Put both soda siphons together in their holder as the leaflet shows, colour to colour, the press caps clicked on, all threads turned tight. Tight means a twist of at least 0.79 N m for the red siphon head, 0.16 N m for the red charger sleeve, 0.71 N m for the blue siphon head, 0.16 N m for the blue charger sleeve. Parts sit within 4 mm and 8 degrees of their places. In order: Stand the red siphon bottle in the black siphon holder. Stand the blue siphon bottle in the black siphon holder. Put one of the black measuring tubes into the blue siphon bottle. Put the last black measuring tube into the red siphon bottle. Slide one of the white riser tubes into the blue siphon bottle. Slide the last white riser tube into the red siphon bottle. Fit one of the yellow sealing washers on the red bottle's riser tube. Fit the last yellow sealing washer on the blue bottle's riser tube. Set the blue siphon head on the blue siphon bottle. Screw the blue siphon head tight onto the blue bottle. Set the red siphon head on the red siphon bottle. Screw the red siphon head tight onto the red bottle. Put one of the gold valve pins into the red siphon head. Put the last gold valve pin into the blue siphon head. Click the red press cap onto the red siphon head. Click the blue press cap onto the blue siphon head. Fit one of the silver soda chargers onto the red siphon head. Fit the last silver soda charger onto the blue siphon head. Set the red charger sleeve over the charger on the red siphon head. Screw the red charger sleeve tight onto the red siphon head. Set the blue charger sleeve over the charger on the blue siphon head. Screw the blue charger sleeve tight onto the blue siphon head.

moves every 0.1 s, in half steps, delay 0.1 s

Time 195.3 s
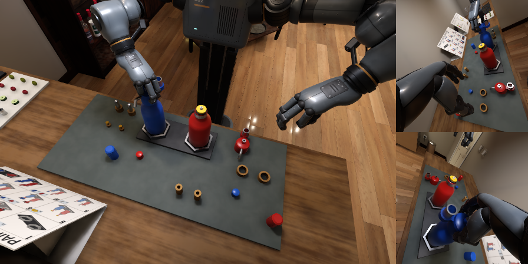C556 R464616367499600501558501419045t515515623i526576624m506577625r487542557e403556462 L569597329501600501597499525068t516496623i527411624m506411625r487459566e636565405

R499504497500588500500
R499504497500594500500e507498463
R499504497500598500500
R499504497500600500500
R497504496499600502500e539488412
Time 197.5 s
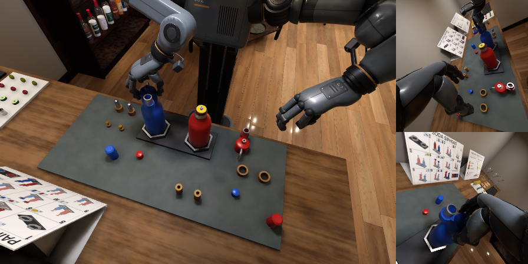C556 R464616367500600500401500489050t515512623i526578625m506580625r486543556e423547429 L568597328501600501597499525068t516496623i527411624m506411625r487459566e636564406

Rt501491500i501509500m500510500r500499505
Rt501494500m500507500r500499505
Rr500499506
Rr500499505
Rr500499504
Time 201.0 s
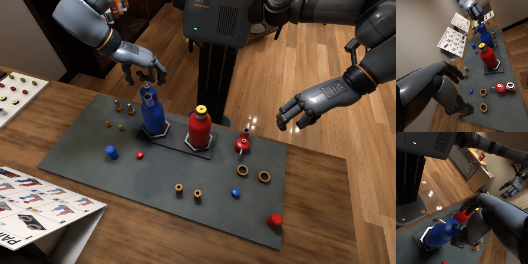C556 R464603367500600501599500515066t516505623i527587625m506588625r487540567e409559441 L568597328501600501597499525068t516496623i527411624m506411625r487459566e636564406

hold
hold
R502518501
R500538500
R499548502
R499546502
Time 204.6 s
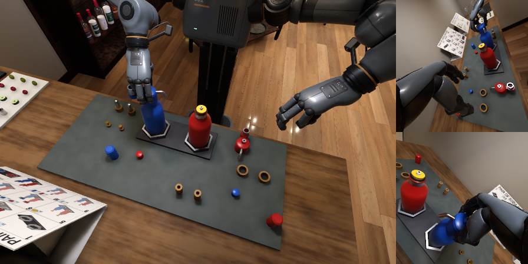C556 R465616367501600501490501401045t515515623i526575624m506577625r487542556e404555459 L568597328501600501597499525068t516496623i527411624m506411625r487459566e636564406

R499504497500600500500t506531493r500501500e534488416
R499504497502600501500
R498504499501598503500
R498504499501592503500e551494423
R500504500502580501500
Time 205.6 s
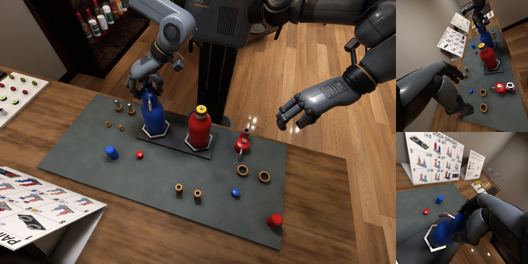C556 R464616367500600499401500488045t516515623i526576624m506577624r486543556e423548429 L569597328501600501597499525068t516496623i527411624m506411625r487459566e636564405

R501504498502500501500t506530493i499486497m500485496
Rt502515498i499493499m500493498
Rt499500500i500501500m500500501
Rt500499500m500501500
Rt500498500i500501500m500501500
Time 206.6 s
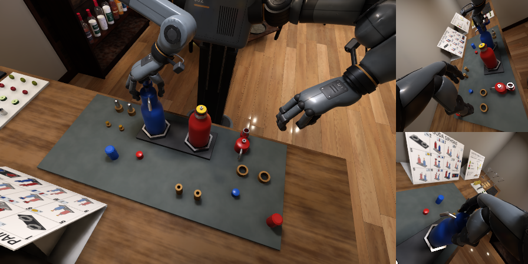C556 R464617366500600500401500488059t516508624i527583625m506585625r487542558e423548428 L569597328501600501597499525068t516496623i527411624m506411625r487459566e636564406

Rt500498500r500499506
hold
Rr500499504
R499490502e504486505
R499474502e507476508
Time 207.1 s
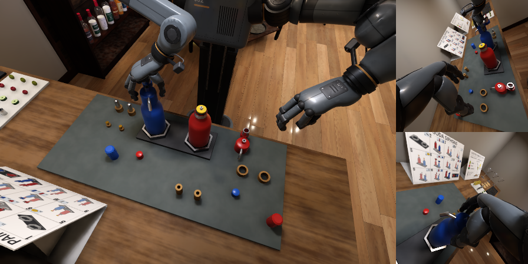C556 R464616366500600500401500488067t516505623i527588624m506588625r487540566e423548428 L568597328501600501597499525068t516496623i527411624m506411625r487459566e636564406

R500460500r500500501e505474512
R502450501e503480511
R500454500500494500500
R500466500500488500500t500501500
R500480500500470500500
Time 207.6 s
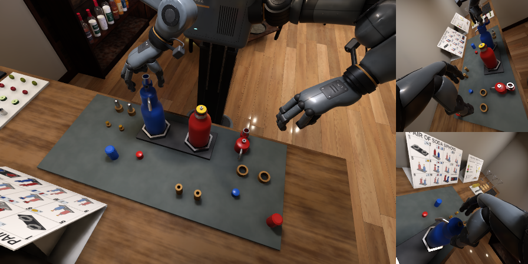C556 R464605366500600500401500484067t516505623i527588624m506588625r487540567e423542432 L568597328501600501597499525068t516496623i527411624m506411625r487459566e636564406

R500492500500446500500
R499498502500422500500
R499500502500406500500e447514571
R499500502500398500500
R501498503500396500500
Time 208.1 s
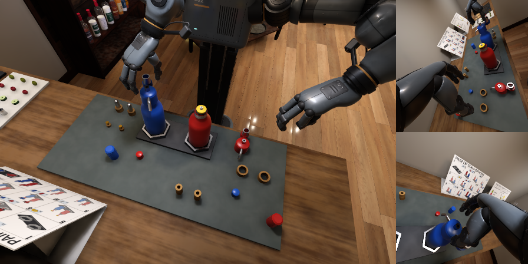C556 R464604366500600501438501422066t516505623i527588624m506588625r487540567e412546447 L568597328501600501597499525068t516496623i527411624m506411625r487459566e636564406

R501500503498396499500
R499500502499396497500e469522577
R497498501499400497500
R498498499499404497500
R500498500499408497500
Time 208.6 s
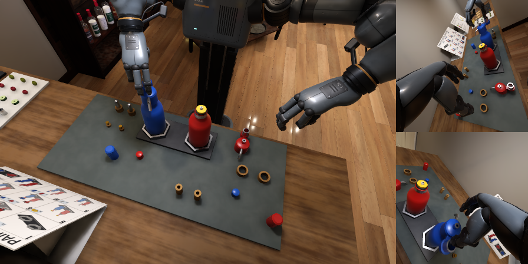C556 R464604367500600501519501402066t516505623i527588624m506588625r487540567e405550463 L568597328501600501597499525068t516496623i527411624m506411625r487459566e636564406

R501498498498412499500
R501498498500414500500e497520471
R500500500503406499500
R499500502503400499500
R500498500501404498500
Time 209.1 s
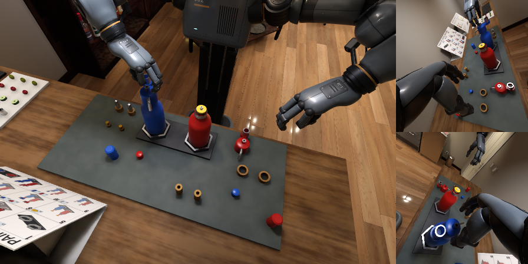C556 R464603367499600501587501451066t516505623i527588624m506588625r487540567e404555458 L568597328501600501597499525068t516496623i527411624m506411625r487459566e636564406

R502498501501414498500
R502500501503430499500
R502500501503448499500e520508451
R502498501503470499500
hold
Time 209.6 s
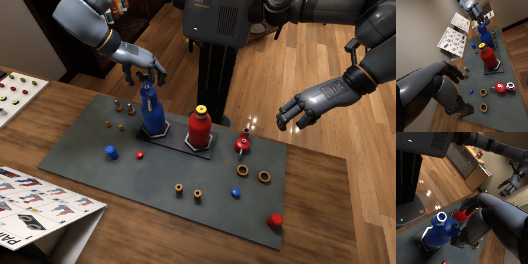C556 R464603367500600501599499516066t516505623i527588624m506588625r487540567e409560441 L569597328501600501597499525068t516496623i527411624m506411625r487459566e636564406

R501500503
hold
hold
hold
R500518500
R499538502
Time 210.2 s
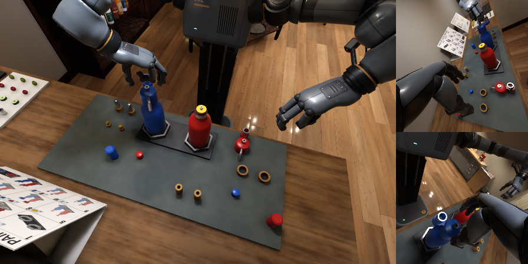C556 R464603367500600501599499516066t516505623i527588624m506588625r487540567e409560441 L568597328501600501597499525068t516496623i527411624m506411625r487459566e636564406

R499546502
R499546502
R499540502499500502500
R500530500t500503500i500496500m500497500
R500514500t500505500i499494500m500495500
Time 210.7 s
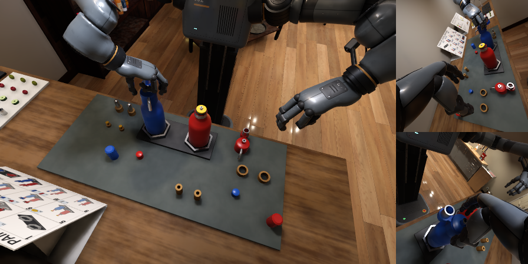C556 R464614368500600501599500516066t516505623i527588624m506588625r487540567e408564441 L568597328501600501597499525068t516496623i527411624m506411625r487459566e636564406

Rt500505500m500495500
Rt500505500i499495500m500495500
Rt500504500i500495500m500495500
Rt500504500i500495500m500495500
Rt500504500i500495500m500495500
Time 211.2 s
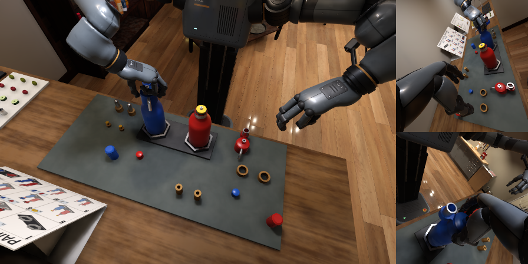C556 R464616368500600501599500516052t516512623i527580624m506581625r487540567e408565441 L568597328501600501597499525068t516496623i527411624m506411625r487459566e636564406

Rt500499500i500500501m500495500
Rt500501500m500499500
R500500500t501512499i500495499m500495498r500500498
Rt502525496i499488498m500490497r500500497
Rt502531493i499485497m500486496
Rr500500497
R502500501t502531493i499484497m500484496r500500497
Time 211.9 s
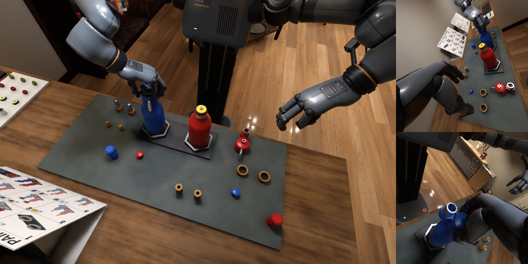C556 R464616368500600501599500516045t517515623i526577625m506577624r487540564e408565441 L568597328501600501597499525068t516496623i527411624m506411625r487459566e636564406

R502502501500502500500t502530493r500500497
R500502500500518500500r500500497e495492513
R501502498501538498500
R501502498500560500500r500501497
R501502498500578500500e482476563
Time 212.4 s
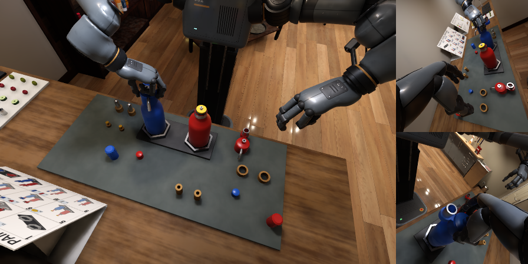C556 R464616368500600501600500502045t515515623i526576625m506577625r487540560e407564444 L569597328501600501597499525068t516496623i527411624m506411625r487459566e636564406

R501502498500588500500
R499504497500592500500t505531492r500501498
R499504497498590499500
R499504497498586499500
R499504497498584499500
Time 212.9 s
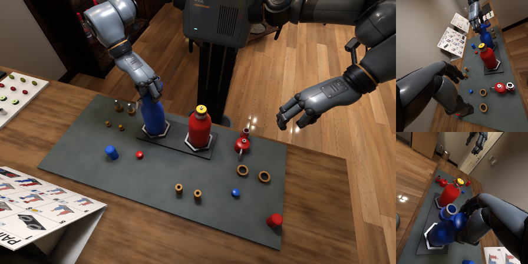C556 R464616367500600502566502425045t515515623i526576625m506577625r487542557e403557461 L569597329501600501597499525068t516496623i527411624m506411625r487459566e636564406

R499504497498586499500
R499504497500588500500e503496486
R500504496500594500500
R500504496499598502500
R497504496499600502500t506531492r500501500
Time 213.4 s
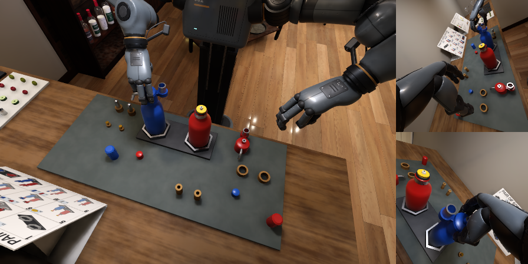C556 R465616367501600501488501401045t515515623i526576625m506577625r487542556e404557455 L568597329501600501597499525068t516496623i527411624m506411625r487459566e636564406

R497504496500602500500e535490414
R497504496502602501500
R499504497501598503500
R498504499501590503500e550494425
R498504499502578501500e549478445
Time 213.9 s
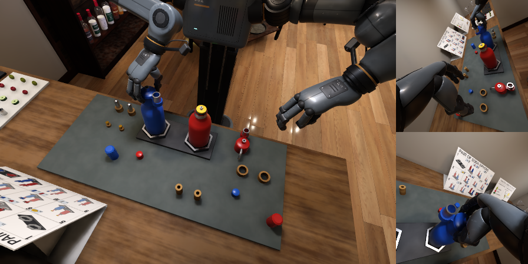C556 R464616367501600500418501442045t515515623i526576625m506577625r486543556e413555438 L569597328501600501597499525068t516496623i527411624m506411625r487459566e636564406

R500504500504562502500e547466460
R500504500504544502500e542464473
R500504500502522501500t507531493
hold
hold
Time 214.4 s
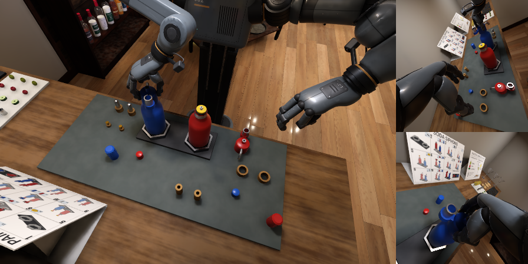C556 R464616367500600500401500488045t515515623i526576625m506577625r486543556e423548429 L569597328501600501597499525068t516496623i527411624m506411625r487459566e636564406

Rt504521496i499490498m500489497
Rt500505500i500498500m500498500
Rt499500500i500501500m500501500
Rt499499500i500501500m500501500
Rt500499500i500502500m500502500
Rt500498500i500502500m500502500
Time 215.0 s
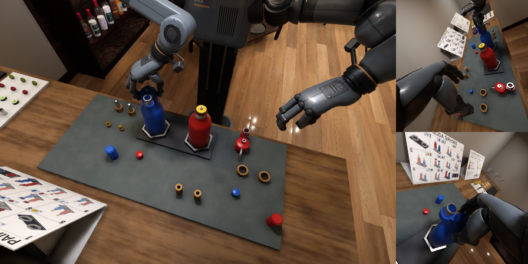C556 R464617367500600500401500488050t516513623i526578625m506579625r486543556e423548428 L568597328501600501597499525068t516496623i527411624m506411625r487459566e636564406

R500500500t500493500i501506500m500507500r500499502
Rt501491500i501509500m500510500r500499505
Rt501494500m500507500r500499505
Rr500499505
R500494500r500499505
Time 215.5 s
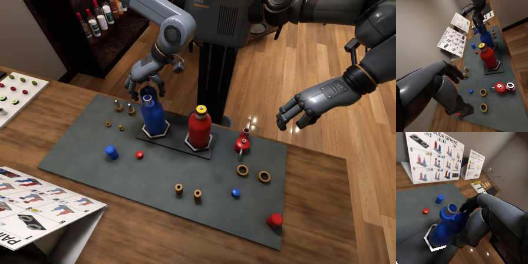C556 R464617367500600500401500488066t517505623i527587625m506589625r487542561e423548428 L568597328501600501597499525068t516496623i527411624m506411625r487459566e636564406

R500480500r500499504e510474508
R500466500r500499503e515456515
R502454501e515454518
R501450503500498500500e513460518
R499460502500492500500e504474518
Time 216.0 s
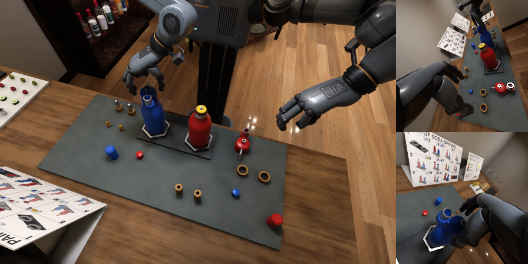C556 R464607367500600500401500488067t517505623i527588625m506589625r487540566e426539432 L569597328501600501597499525068t516496623i527411624m506411625r487459566e636564406

R498476499500478500500e492490519
R498488499500458500500e476502528
R500496500500436500500e464508542
R500500500500418500500
R501500503500408500500
